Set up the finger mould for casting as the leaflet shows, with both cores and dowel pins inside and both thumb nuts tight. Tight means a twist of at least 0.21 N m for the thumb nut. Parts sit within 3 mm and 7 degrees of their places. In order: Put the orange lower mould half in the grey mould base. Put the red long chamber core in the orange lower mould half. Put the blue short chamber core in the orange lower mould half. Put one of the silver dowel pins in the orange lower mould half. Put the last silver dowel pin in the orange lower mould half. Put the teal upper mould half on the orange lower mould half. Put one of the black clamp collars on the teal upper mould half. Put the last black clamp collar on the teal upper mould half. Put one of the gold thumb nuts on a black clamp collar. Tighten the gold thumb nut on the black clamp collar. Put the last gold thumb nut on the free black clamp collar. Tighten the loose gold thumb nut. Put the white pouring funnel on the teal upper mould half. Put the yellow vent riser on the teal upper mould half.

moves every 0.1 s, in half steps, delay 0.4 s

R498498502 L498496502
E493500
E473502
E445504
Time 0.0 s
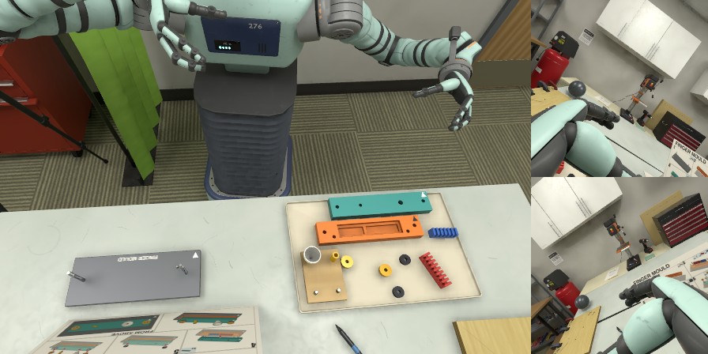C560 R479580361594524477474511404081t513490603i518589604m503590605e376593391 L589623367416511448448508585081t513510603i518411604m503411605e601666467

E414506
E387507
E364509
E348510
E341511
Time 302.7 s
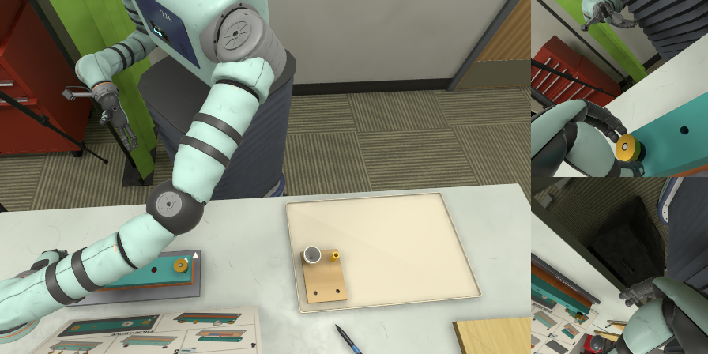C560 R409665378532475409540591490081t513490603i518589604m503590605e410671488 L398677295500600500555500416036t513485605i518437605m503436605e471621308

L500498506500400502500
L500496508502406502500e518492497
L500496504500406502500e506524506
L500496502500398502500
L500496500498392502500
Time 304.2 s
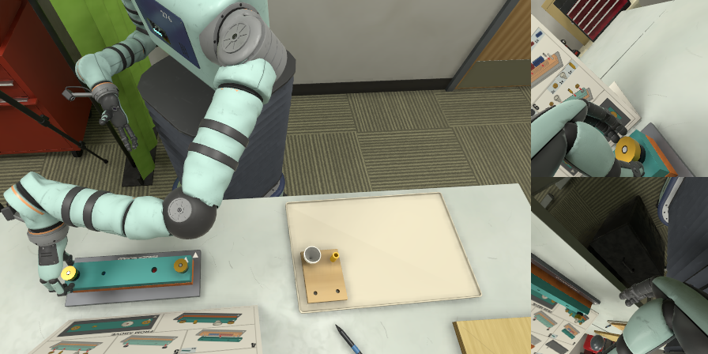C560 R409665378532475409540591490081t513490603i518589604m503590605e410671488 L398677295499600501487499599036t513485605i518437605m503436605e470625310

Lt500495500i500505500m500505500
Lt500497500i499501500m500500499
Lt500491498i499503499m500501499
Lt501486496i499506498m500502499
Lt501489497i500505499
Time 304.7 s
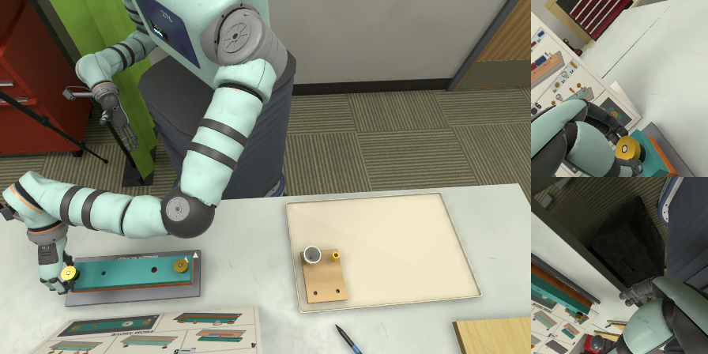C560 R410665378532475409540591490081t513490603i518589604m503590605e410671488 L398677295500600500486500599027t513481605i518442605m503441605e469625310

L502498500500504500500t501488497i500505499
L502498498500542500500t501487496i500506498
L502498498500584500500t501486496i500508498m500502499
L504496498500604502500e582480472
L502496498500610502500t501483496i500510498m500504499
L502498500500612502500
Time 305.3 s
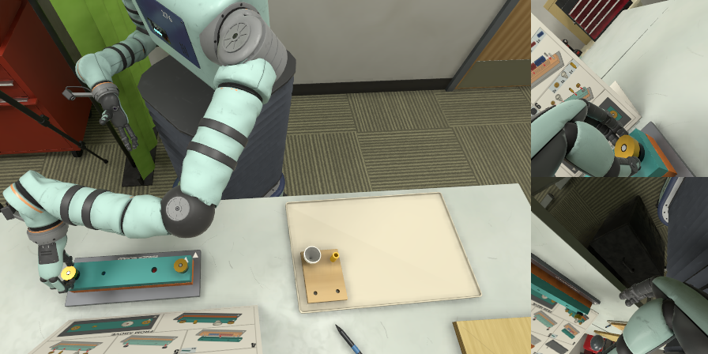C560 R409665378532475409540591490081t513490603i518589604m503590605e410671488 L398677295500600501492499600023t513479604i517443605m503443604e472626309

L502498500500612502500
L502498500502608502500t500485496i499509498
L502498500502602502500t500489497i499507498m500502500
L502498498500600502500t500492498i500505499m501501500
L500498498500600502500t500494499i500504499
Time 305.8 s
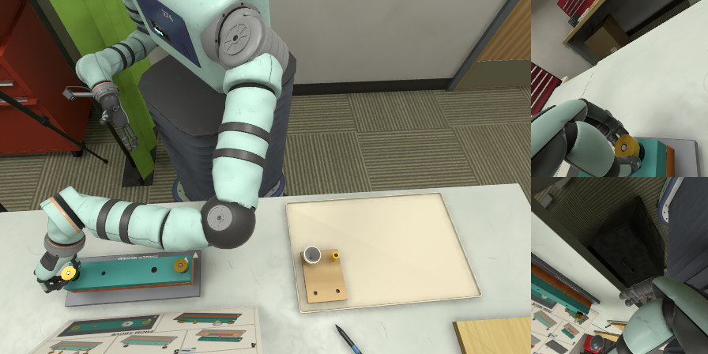C560 R410665378532475409540591490081t513490603i518589604m503590605e410671488 L398677296501600500579499561022t513478604i518443605m503444604e491619303

L500496500500602502500t499495499
L500498502502606502500i500506499m500501500
L500498502502610502500t499495499
L500496502500610502500
L502496504500586500500
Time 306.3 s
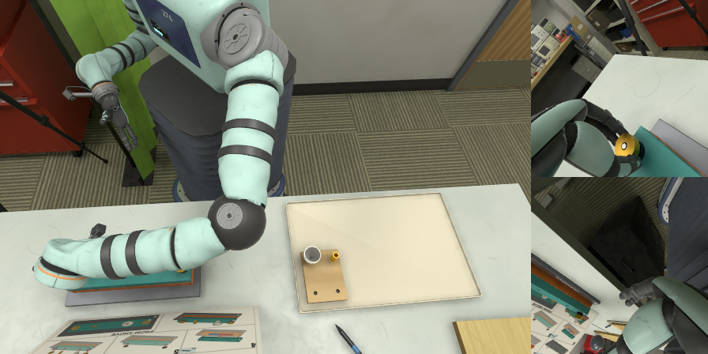C560 R410665378532475409540591490081t513490603i518589604m503590605e410671488 L398677295501600500595499469023t514478604i518442605m504443605e487619304

L502496504500542500500t499496499i499504499
Lt499496499
hold
Lt500496499i500504499
Lt500498500i500502500m500500499
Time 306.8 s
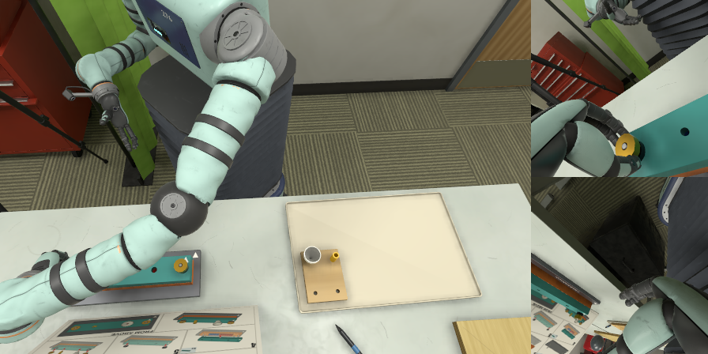C560 R409665378532475409540591490081t513490603i518589604m503590605e410671488 L398677295499600501536501407023t513478604i518442605m504443605e463620311

Lt501500500i501500500m500501500
Lt500501500i500499500m500499500
Lt500502500i500498500m500498500
Lt500502500i500497500m500497500
Lt500503500i500497500m500497500
Lt500505500i500497500m500495500
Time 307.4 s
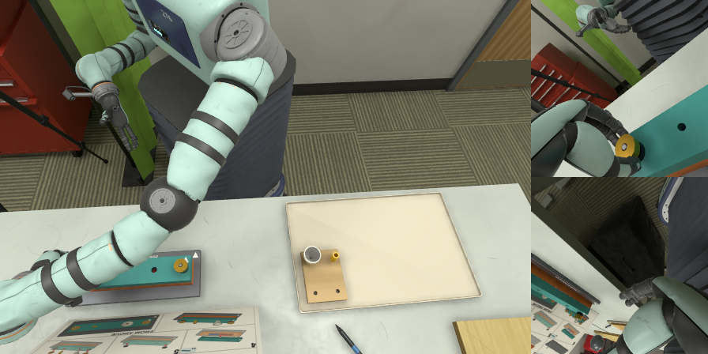C560 R410665378532475409540591490081t513490603i518589604m503590605e410671489 L398677295499600501535501406026t513480605i518441605m503442605e463620311

Lt500504500
hold
Li500499500
hold
hold
L502496502500476500500
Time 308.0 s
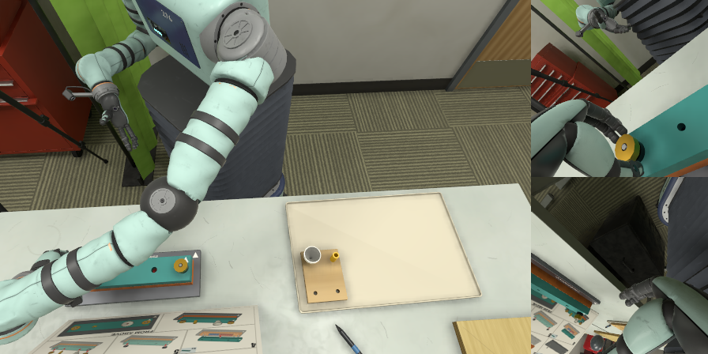C560 R410665378532475409540591490081t513490603i518589604m503590605e410671488 L398677295499600501535501406036t513485605i518437605m503436605e463620311

L502498502500430498500
L504498502500400498500e612504464
L504496502500390500500
L504496502500394502500
L502496502500400502500
L500498504500404502500
L500498506500406502500e516492497
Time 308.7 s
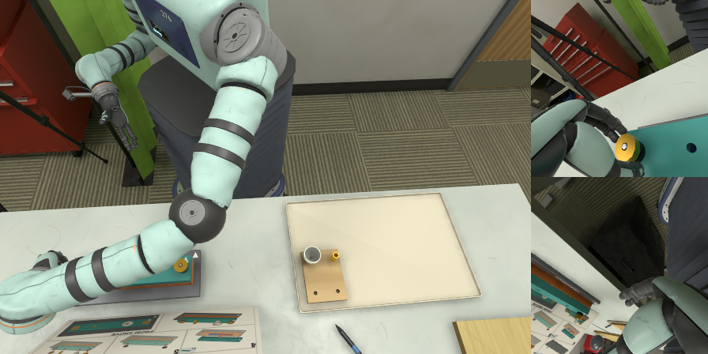C560 R410665378532475409540591490081t513490603i518589604m503590605e410671489 L398677295502600500579499438036t513485605i518436605m503436605e483620304

L500496504500404502500
L500496502500398502500
L500496500498394502500
L498496500498390500500
L498496502498390500500
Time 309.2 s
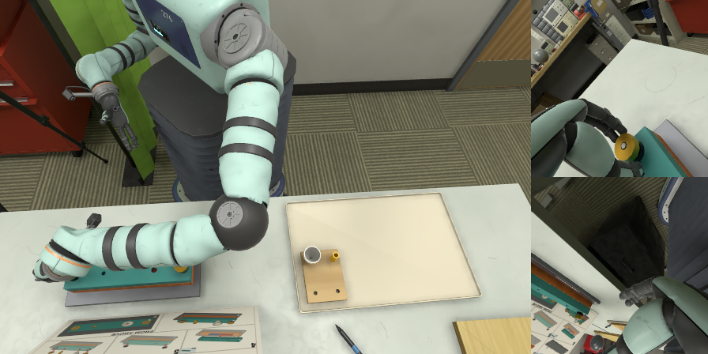C560 R410665378532475409540591490081t513490603i518589604m503590605e410671488 L398678296502600501596498527036t513485605i518436605m503436605e492616302

L500496502498390498500
L502496502498396498500
L502496502496432498500
hold
L502496502498496498500
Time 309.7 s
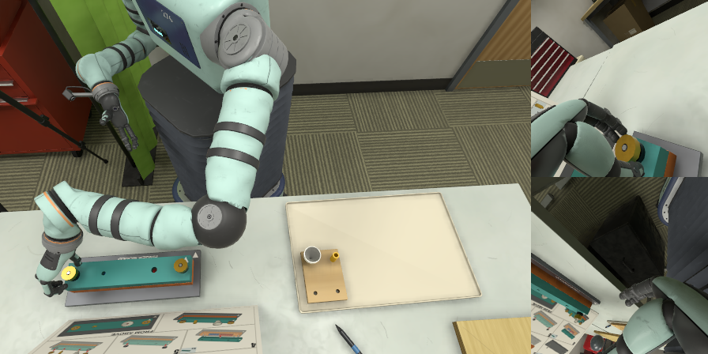C560 R410665378532475409540591490081t513490603i518589604m503590605e410671488 L398677295499600502527499596036t513485605i518436605m503436605e476624307

Lt500497500i500503500m500502500
L502498502t500494500i500506500m500504500
Lm500504500
Lt500495500i500505500m500504500
Lt500499500i500501500m500499501
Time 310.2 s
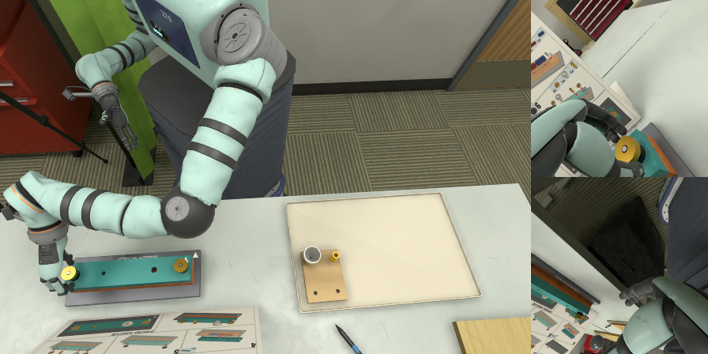C560 R410665378532475409540591490081t513490603i518589604m503590605e410671488 L398677295499600500487500599036t513485605i518436605m503436605e469625310

Lt500494499i500504499m500501500
Lt501491497i500506498
Lt500493498i500505498
Lt500492498i499506499m500502499
hold
L502496500500504500500
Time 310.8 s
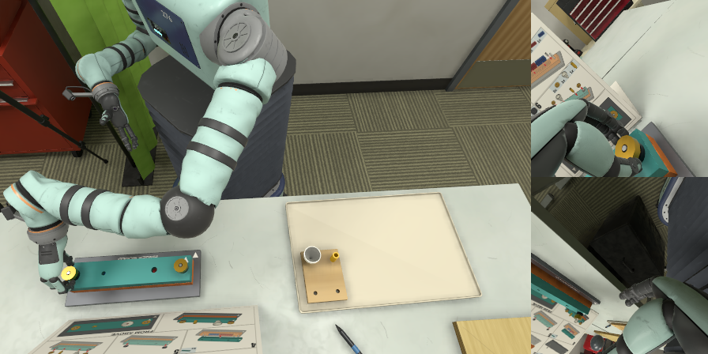C560 R410665378532475409540591490081t513490603i518589604m503590605e410671488 L398677295500600500487500599025t513479604i518443605m503441605e469625310

L502498500500540500500m500501500
L504498500500584500500
L504496500500606500500t500490498i500506498m500501500
L504496500500610502500t499489498i500507498m500502500e579474474
L504498500500610502500i500508498
L504498500502610500500t499488497
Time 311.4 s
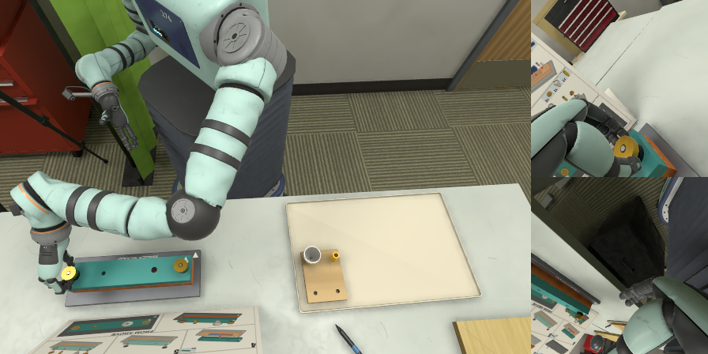C560 R409665378532475409540591490081t513490603i518589604m503590605e410671488 L398677295500600500518500598023t514479604i517444605m503442604e476625307

L504496498502606500500m500502499
L504496498500600502500t499491498i500507498
L502496496500598504500t498493498i500506498m500502499
L500496496502598502500t498495499
L500496498502600502500i499506499m500501500
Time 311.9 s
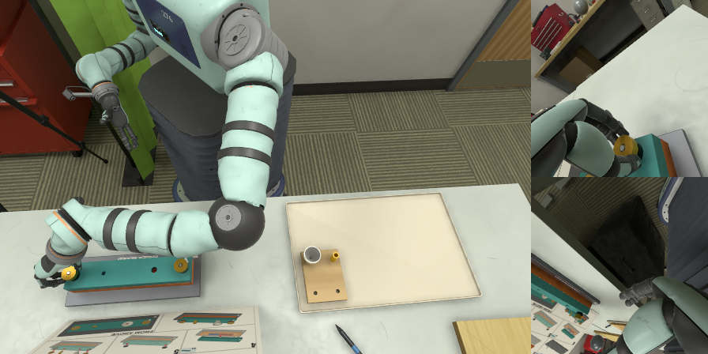C560 R410665378532475409540591490081t513490603i518589604m503590605e410671488 L398677296502600501594498535022t514477604i518443605m503442605e491617302

L500496498502606502500t497493499i499507499
L500496500500610502500t497492498m501502500
L500496500500610502500t497493498
L500496502500590502500t498496499i500504499m500501500
L498494504500548500500t499500500i500501500m499500500
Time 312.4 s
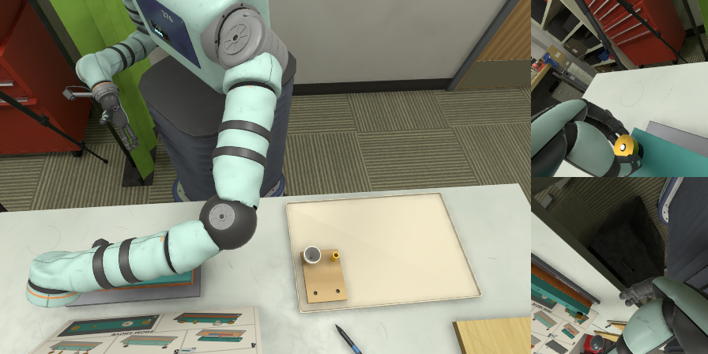C560 R410665378532475409540591490081t513490603i518589604m503590605e410672488 L398677295501600500583499444023t515477604i518442606m503442605e483620304

Lt499501500i500499500m499499500
L500496502t498502500i500498500m500498500
Lt497502500i500497500m500497500
Lt498502500i500497500m500496500
Lt498505500i500495500m500496500
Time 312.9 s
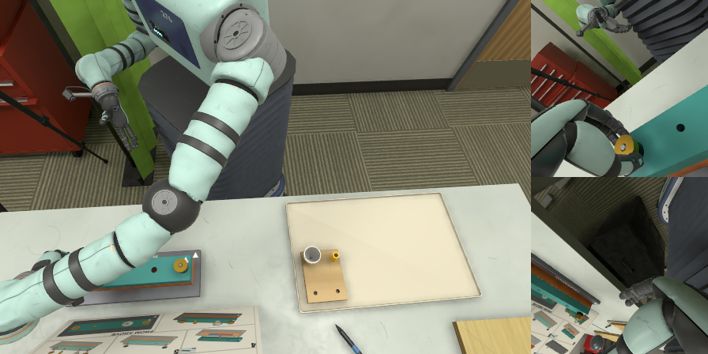C560 R410665378532475409540591490081t513490603i518589604m503590605e410671488 L398677295500600501535501406024t517479605i518442606m503442605e463620311

Li500497500
Lt498504500
hold
Li500500499
L502496502
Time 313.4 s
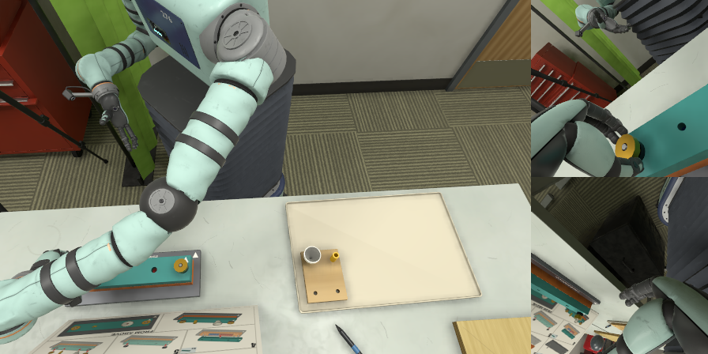C560 R410665378532475409540591490081t513490603i518589604m503590605e410671488 L398677295500600500534500406034t514483605i518436606m503437605e463620311

L502496502500480500500
L502496502500440500500
L502496502500412500500e602504467
L504496502500402502500
L504498502500398502500
L502498502500398500500
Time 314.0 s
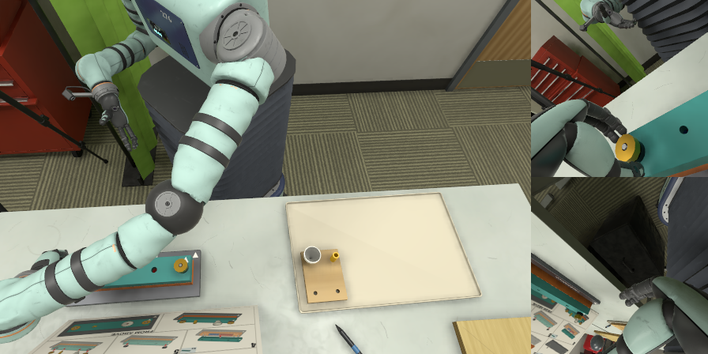C560 R409665378532475409540591490081t513490603i518589604m503590605e410671488 L398677295500600500553500415036t513485605i518436605m503436605e471621308

L500496502500402502500
L500496504502406502500
L500496506502408502500
L498496504500406502500
L498496502498400502500
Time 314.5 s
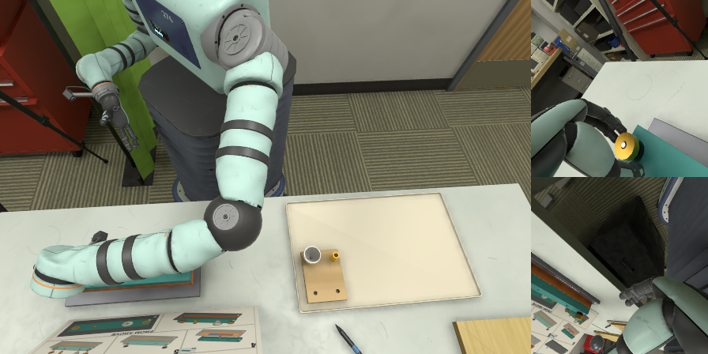C560 R410665378532475409540591490081t513490603i518589604m503590605e410671488 L398678295501600499600499494036t513485605i518436605m503436605e491615302

L498494500498398500500
L500494500498412500500
L500494502496450500500
hold
hold
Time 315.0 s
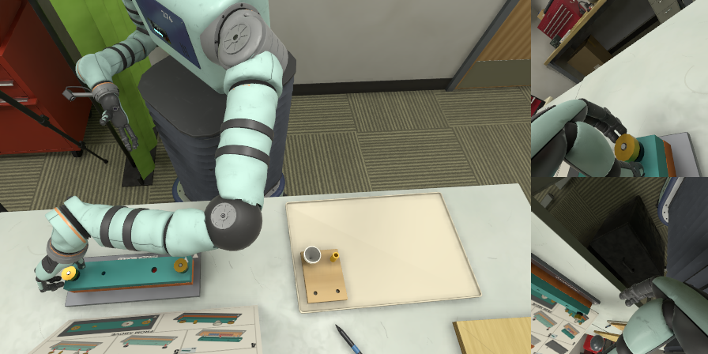C560 R410665378532475409540591490081t513490603i518589604m503590605e410671488 L398677295500600502565499576036t513485605i518436605m503436605e486618303

L502498500
L502500500t500497500i500502500m500503500
Lt500491500i500508500m500508500
Lt500496500i500504501m500503500
L502496502t500491498i500505499m500502499
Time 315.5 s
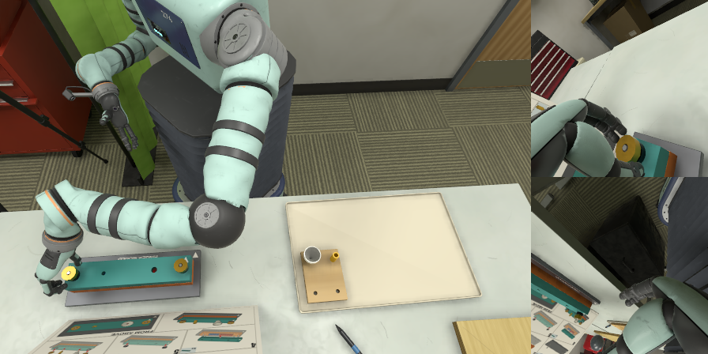C560 R410665378532475409540591490081t513490603i518589604m503590605e410671488 L398677295499600500547500588036t513485605i518436605m503436605e482619304

Lt501482495i499509497m501504498
Lt503473490i499516495m501508497
L500496500500504500500t503473490i499516495
L500496500500522500500t503473489i499517494m500507498
L500496500500544500500
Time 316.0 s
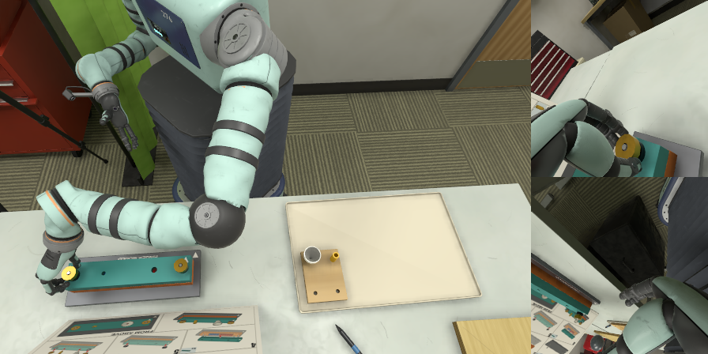C560 R410665378532475409540591490081t513490603i518589604m503590605e410671488 L398678295500600500547500588024t513478604i518443605m503442604e483620304

L500496500500554500500e528482491
L500496500500556502500t501473489i500518494
L498496502500554502500
L498494502500552502500
L498496504500550500500t497473489i501518494m501504499
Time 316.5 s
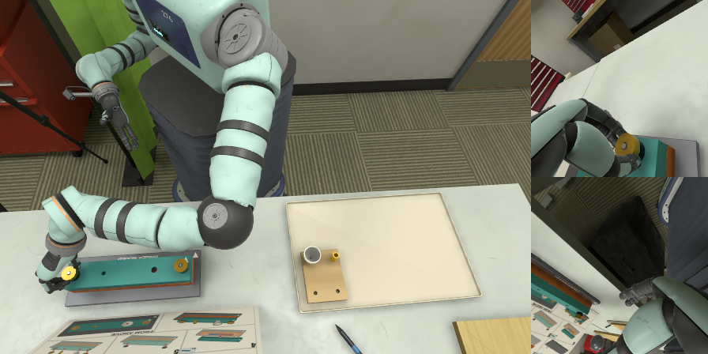C560 R410665378532475409540591490081t513490603i518589604m503590605e410671488 L398678295500600500569500572020t516477604i516443605m503446604e487617303

L498496504500548500500
L498496506500542500500t494474489i501519494
L498496506500534502500
L498496506500520502500
L498496506500508500500
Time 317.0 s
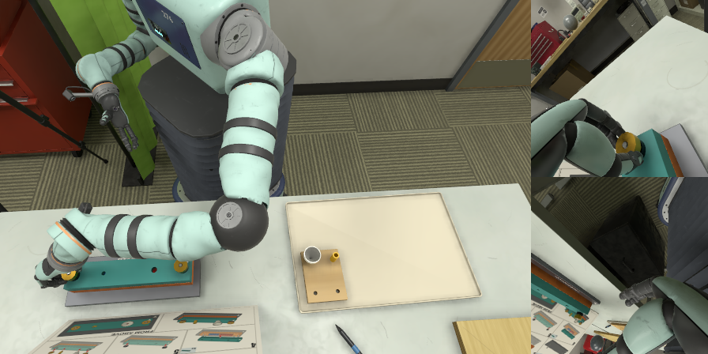C560 R410665378532476409540591490081t513490603i518589604m503590605e410671488 L398678295500600500594500533020t518477604i516442605m503447604e492614302

Lt492474489
hold
Lt494480493i501515496m500503499
Lt498493498i501505499m500501500
Lt501500500i500499500m500499500
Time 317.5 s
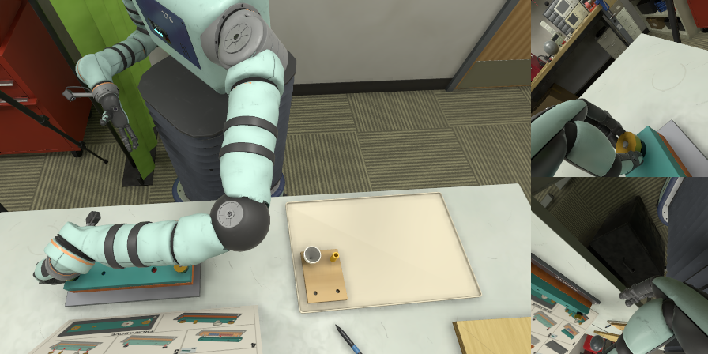C560 R410665378532476409540591490081t513490603i518589604m503590605e410671488 L398678295500600500598500519020t518476604i516442605m503447604e492613301

L498496506t500501500i500499500
Lt500501500i500498500m500498500
Lt499501500i500498500m500497500
Lt499506500i500495500m500494500
Lt496506500i501496500m501492500
Lt495505500i501498500m501494501
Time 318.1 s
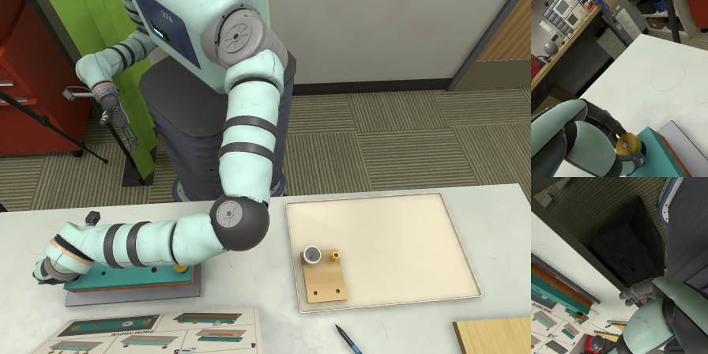C560 R410665378532476409540591490081t513490603i518589604m503590605e410671488 L398678295500600500598500518024t519479604i516440605m503445604e492613301

Lt496502500
hold
L502496502t499500500
L502494502
L500488502
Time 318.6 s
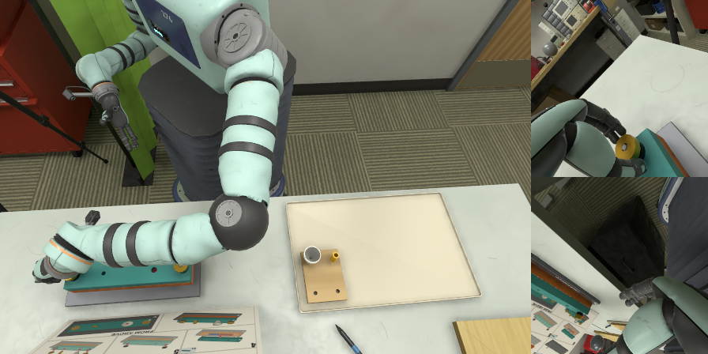C560 R410665378532475409540591490081t513490603i518589604m503590605e410671488 L398677295500600500598500517036t515485604i517436605m504437605e492613301

L500480502
L502470502
L502462502
L500462502
L500466502
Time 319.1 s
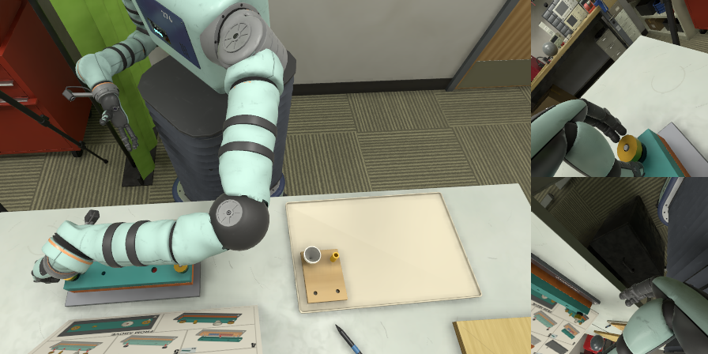C560 R410665378532475409540591490081t513490603i518589604m503590605e410671488 L398676295500600500598500518037t513485604i517436605m504436605e492612301

L500478502
hold
L502496502
hold
hold
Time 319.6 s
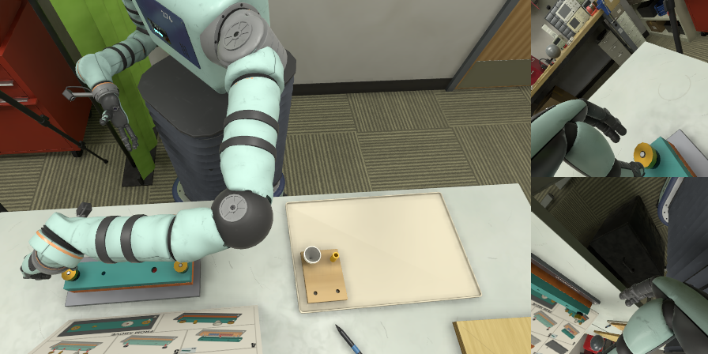C560 R410665378532475409540591490081t513490603i518589604m503590605e410671488 L398667295500600500598500517037t513485604i517436605m504436605e493607300

Le502524504
L500498504e505556510
Le505570514
Le503574518
Le497576524
Le492576530
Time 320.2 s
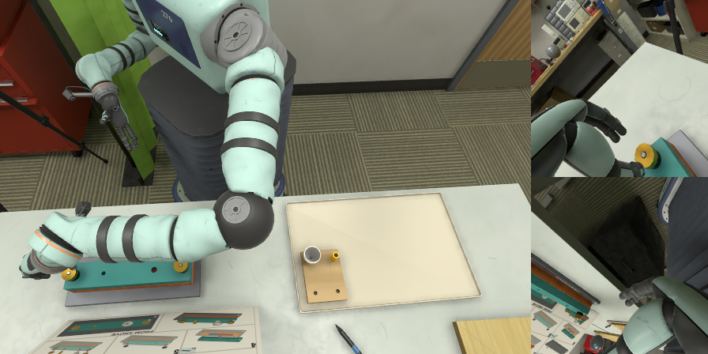C560 R410665378532475409540591490081t513490603i518589604m503590605e410671488 L398667295500600500598500517037t513485604i517436605m504436605e494613301

L500496502e486576535
Le478576541
L500498502e476566541
Le483538525
L500498502
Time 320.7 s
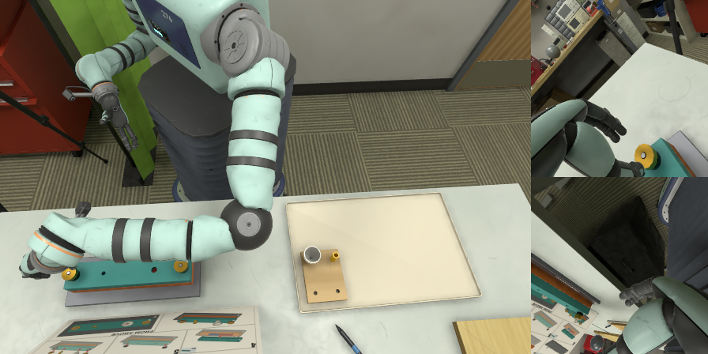C560 R410665378532475409540591490081t513490603i518589604m503590605e410671488 L398667295500600501598500517037t513485604i517436605m504436605e493633309

hold
hold
L514480503502498500500t499506500i501494500m500494500
L532464504506494502500t499510500i501490500m500490500
L556464503508492502500
L576468504510490503500t500506500i500495500
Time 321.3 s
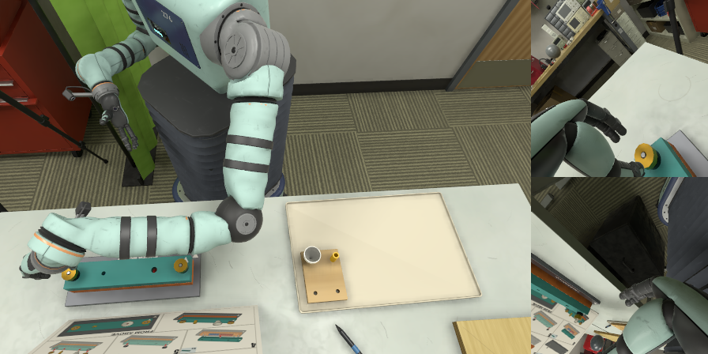C560 R410665378532475409540591490081t513490603i518589604m503590605e410671488 L398667295500600500598500518037t513485604i517436605m504436605e490642314

L592474505512488503500
L600480503514486503500
L604484503516484503500e599488517
L604486505518482503500e601488527
L606490506518482505500e602484537
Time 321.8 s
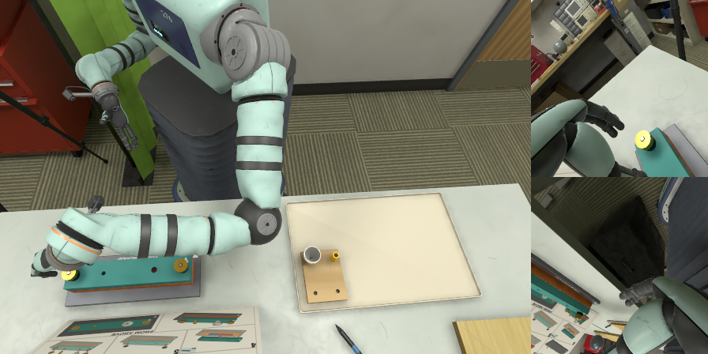C560 R410665378532475409540591490081t513490603i518589604m503590605e410671488 L412660296497600506597501525055t512495604i518427605m504427605e507639312

L606492506518480507500e602484547
L606494506520478507500e597486557
L604496505522478509500e589492565
L606498506519478511500e580498576
L606502506519476511500e572504584
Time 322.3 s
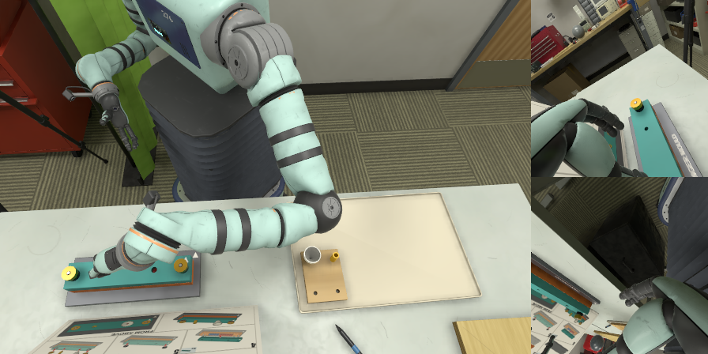C560 R410665378532475409540591490081t513490603i518589604m503590605e410671488 L440657297490597520591501540056t513495604i518426605m504426605e535635321

L606502508519476511500e562506587
L608502508519476513500e551508589
L608504508519476515500
L606506508517476515500
L606508508515476515500
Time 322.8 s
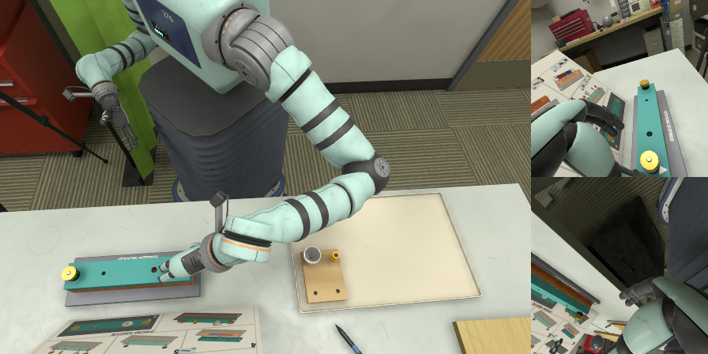C560 R410665378532475409540591490081t513490603i518589604m503590605e410672488 L469656298474590534580501560056t513495604i518426605m504426605e557636343

L608510510513478513500
L608510510513480513500
L606512510511480515500e507502556
L604516511509482515500e501506548
L602518511509484513500e502500536
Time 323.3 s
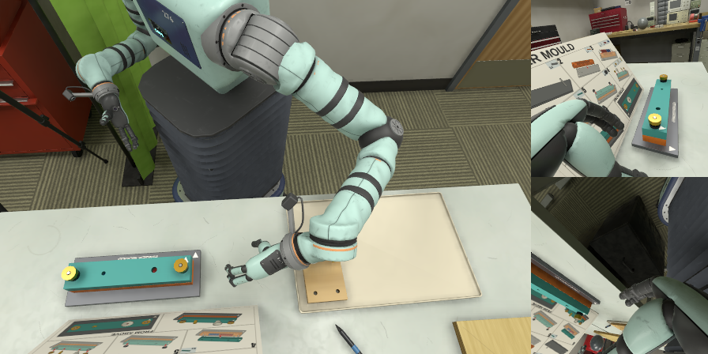C560 R410665378532475409540591490081t513490603i518589604m503590605e410672488 L497658300453579539565501576056t513495604i518426605m504426605e566637366

L598522511507486510500
L587526513506488508500
L571532514506490508500
L551534513506490506500
L525532511504492504500
